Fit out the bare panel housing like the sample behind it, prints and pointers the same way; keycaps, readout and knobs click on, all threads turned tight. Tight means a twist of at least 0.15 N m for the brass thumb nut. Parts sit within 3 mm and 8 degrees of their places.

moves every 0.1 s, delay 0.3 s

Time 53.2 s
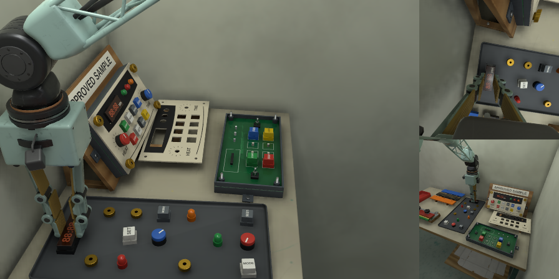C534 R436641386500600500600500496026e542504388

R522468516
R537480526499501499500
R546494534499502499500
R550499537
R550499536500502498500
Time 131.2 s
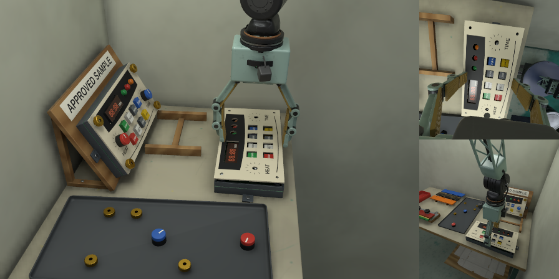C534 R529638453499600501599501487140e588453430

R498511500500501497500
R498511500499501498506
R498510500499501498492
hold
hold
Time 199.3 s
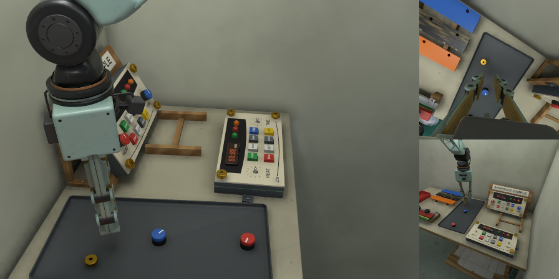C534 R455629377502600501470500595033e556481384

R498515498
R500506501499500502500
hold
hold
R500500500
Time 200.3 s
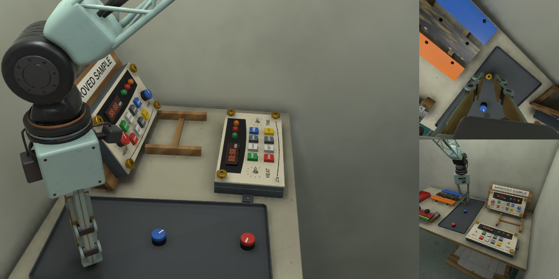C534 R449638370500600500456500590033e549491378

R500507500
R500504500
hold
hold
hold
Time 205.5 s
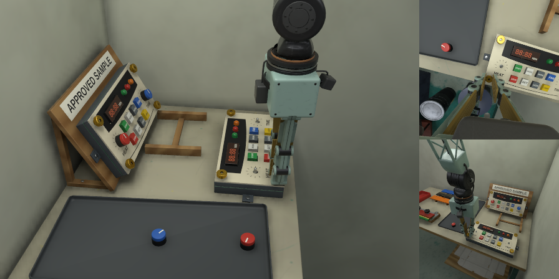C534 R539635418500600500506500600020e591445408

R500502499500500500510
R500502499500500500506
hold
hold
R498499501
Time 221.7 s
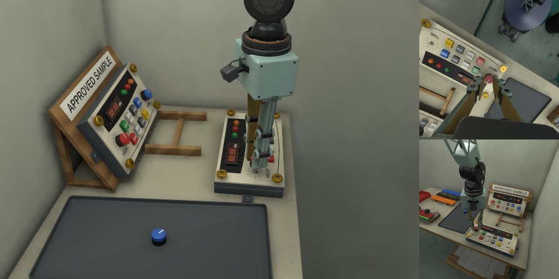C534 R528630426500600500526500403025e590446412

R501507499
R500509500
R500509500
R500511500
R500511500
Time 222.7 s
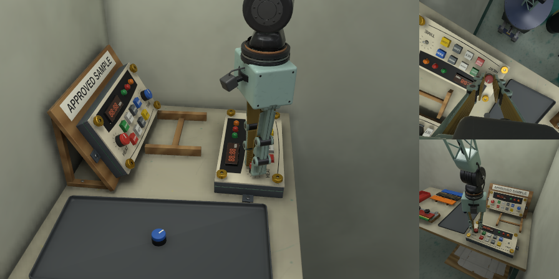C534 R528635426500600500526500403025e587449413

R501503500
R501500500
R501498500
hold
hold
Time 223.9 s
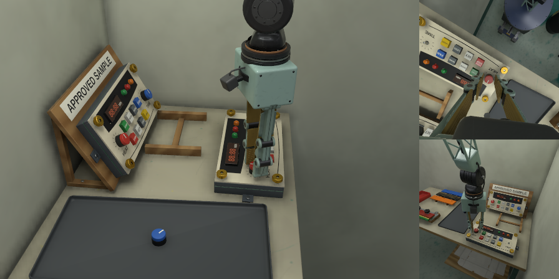C534 R528634426500600500526500403036e587448413

R475487477500498500500
R463494467500497500500
R457498462500496500500
R455500461500496500500
R454501460499496501500
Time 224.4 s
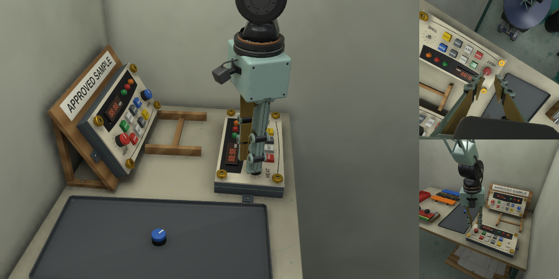C534 R522629421500600500527500404036e588447409

R453501459499496501500
R454501459499496501500
R456502461499496502500
R460504465499496502500
R468509471499496502500
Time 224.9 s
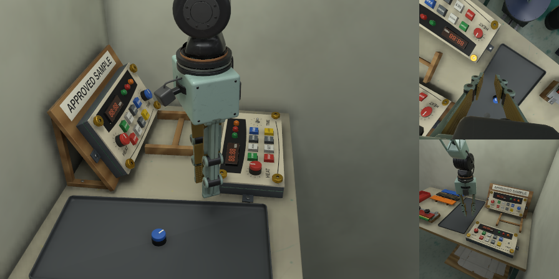C534 R498628401502600501533500406036e576456396

R478517481
R488519490498499503500
R495516497
R499509500
hold
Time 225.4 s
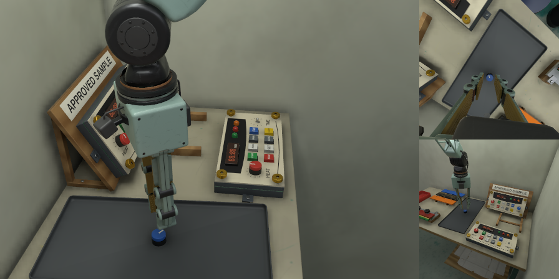C534 R479632384502600501539500408036e565468386

hold
R501500501500500500500
hold
hold
R500507500500500500503
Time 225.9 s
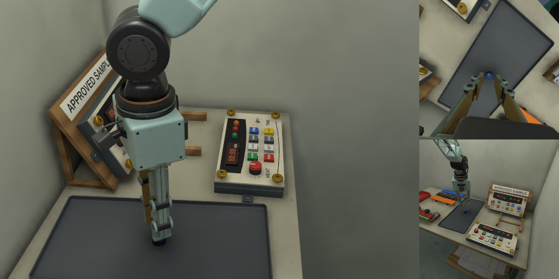C534 R478636383500600500540500408036e564470386

R500513499
R500516499
R500511500
R500507500
R500504500
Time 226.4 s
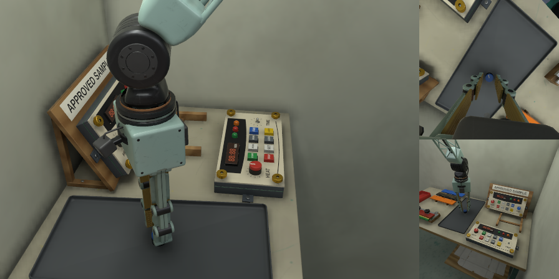C534 R478640383500600500540500408039e562472386

hold
hold
hold
R500500500500500500476
hold
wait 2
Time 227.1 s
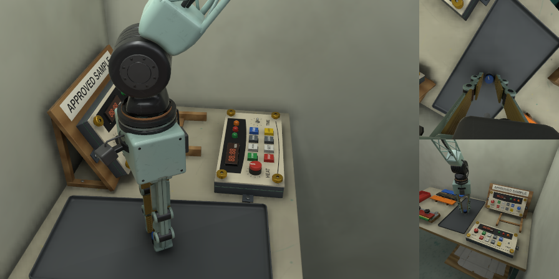C534 R478643383500600500540500408039e561474386

hold
hold
R500498500
R500490500
R501479501500498500500
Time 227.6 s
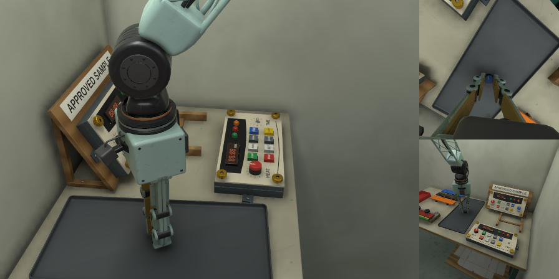C534 R478643383500600500540500408025e561474386

R503467506500489500500
R507462513500479500500
R516470529500472499500
R525486544500468499500
R530498553500467499500
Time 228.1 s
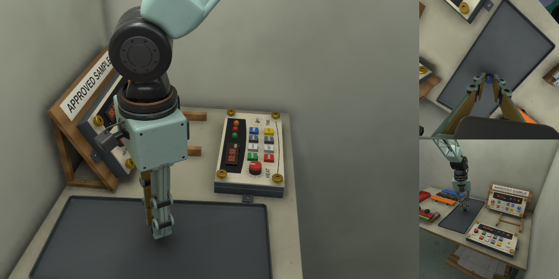C534 R479635384500600500546500411025e565469387

R531499553500468499500
R531499553501467498500
R530500553502467498500
R530501553502467499500
R530500553501467499500
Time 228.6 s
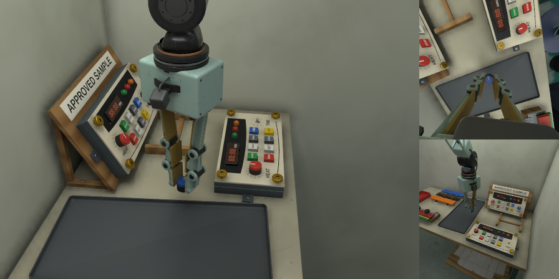C534 R491627406498600499586501450025e575458400

R530500553501467499500
R530501553502467499500
R530501553502468499500
R530499553502468499500
R530500552502468499500
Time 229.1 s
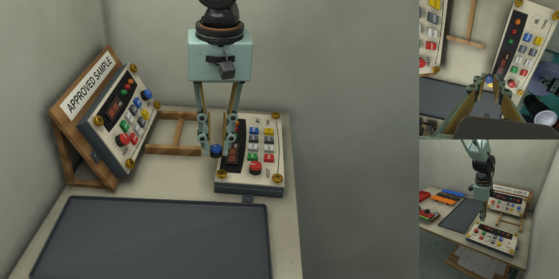C534 R508626434499600498600501509025e584452417

R529500551502469499500
R527501548502470498500
R525501545502472498500
R521503538502478499500
R517506530502484499500
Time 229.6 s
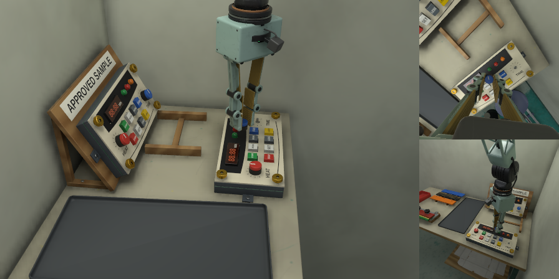C534 R524626461498600499578502563025e593449433

R510508519502491499500
R504508509
R501506503
hold
hold
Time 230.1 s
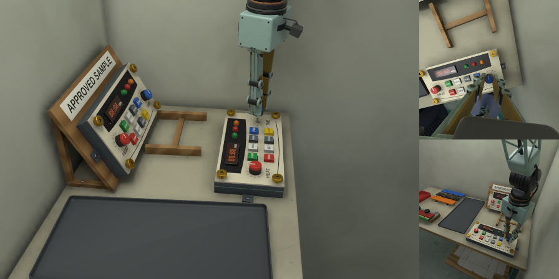C534 R535628479499600499550501586025e597450444

hold
R499504500
R499507500
R499509500
R500509500
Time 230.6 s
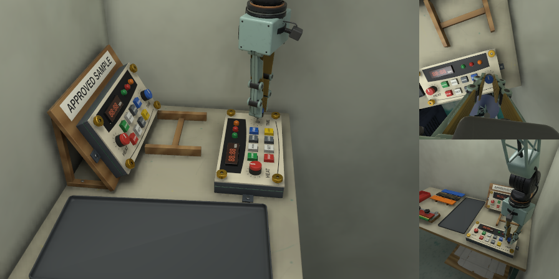C534 R535630480500600501550499587025e596451444

R500510500
R500511500
R500509500
R499511500
hold
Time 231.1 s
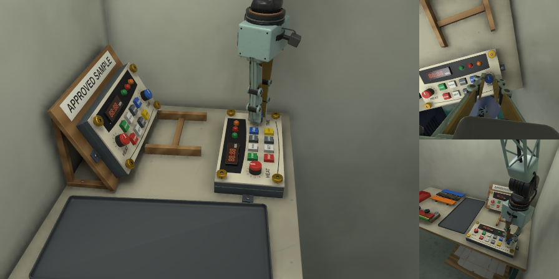C534 R535635480500600500550500587025e594454445

hold
R500507500
R500503500
R500500500
R499498500
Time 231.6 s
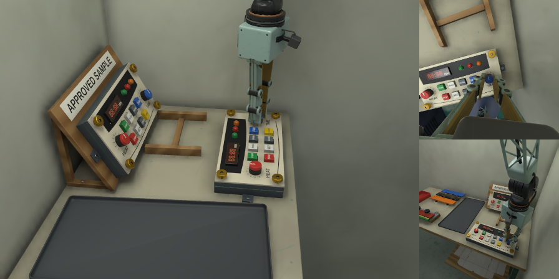C534 R535635480500600501550499587025e594454446

hold
hold
R500498500499500500521
hold
hold
hold
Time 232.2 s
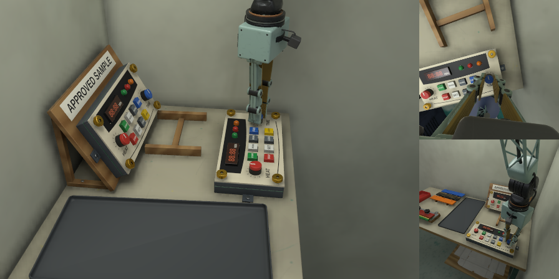C534 R535635480500600500550499587025e594454445

hold
R500500500
R500496500
R500488500
R501476497
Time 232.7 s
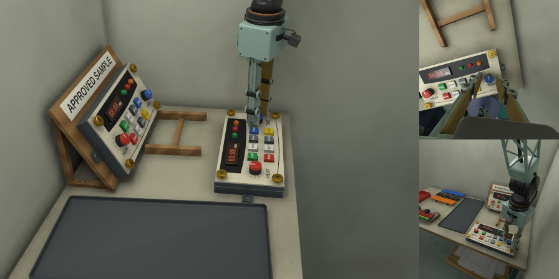C534 R535634480500600500550500587046e594453446

R503466492
R506462484
R509465478
R510472475
R509479477
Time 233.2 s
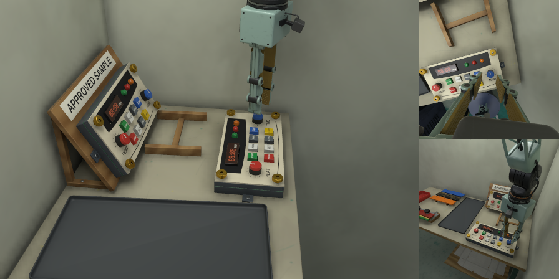C534 R536623477500600500550500586046e599448442

R507486483
R504492488
R502496494
hold
hold
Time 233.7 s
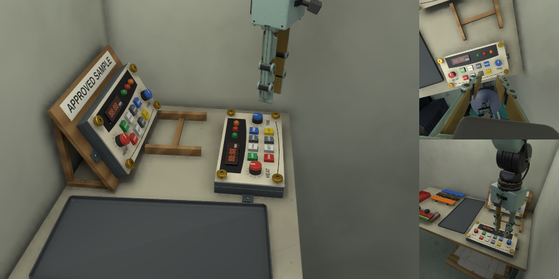C534 R540611466500600501550500587046e609438431

R500500500500500500500
hold
hold
hold
hold
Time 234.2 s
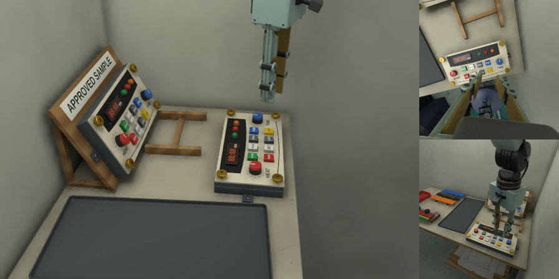C534 R540610465500600500550500587046e610437430

hold
hold
hold
hold
hold
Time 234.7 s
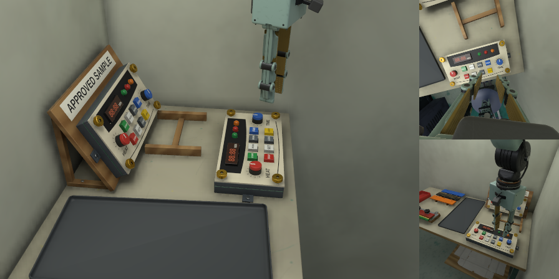C534 R540610465500600500550500587046e610437430

hold
hold
hold
hold
hold
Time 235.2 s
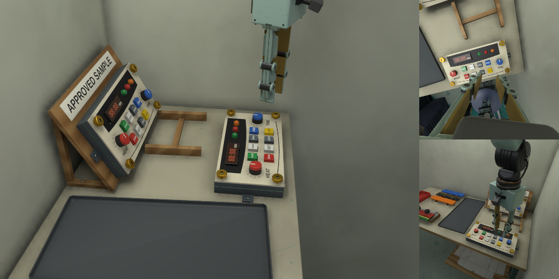C534 R540610465500600500550500587046e610437430

done
